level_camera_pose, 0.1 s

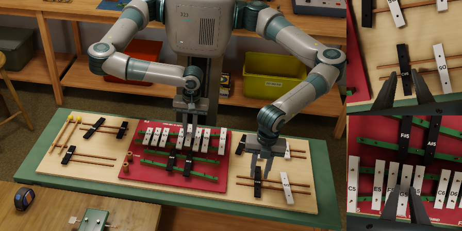R 72 1013 1122, -1 100 0, -98 0 18, 21. L 314 1028 925, 0 100 1, 99 0 -17, 35. Base. Camera 1909, 1 64 77, 100 -1 0
R518753531499600500402500518021 L579757481500600501599500483035 B500500500

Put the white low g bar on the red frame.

R518755530500600499402500518000 L579762481500600500599500483035
